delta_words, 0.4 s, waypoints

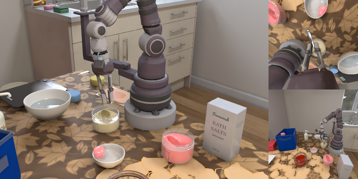R -72 361 742, 12 99 -4, -94 10 -32, 6. Camera 492, 0 41 91, 100 -1 0

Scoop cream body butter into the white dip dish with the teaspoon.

R right 18 up 12 near 77 tipnear 11 ccw 13 tipright 5 close 6
